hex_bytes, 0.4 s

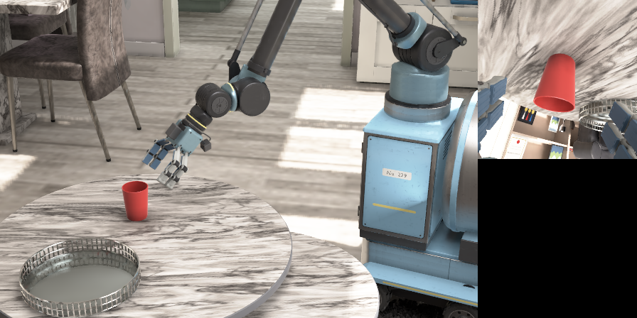R -232 876 1791, -62 73 -28, 40 0 -91, 120. Camera 1459, 0 42 91, 100 1 0

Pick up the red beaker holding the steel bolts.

83E7FA8D87FA7E08050D2
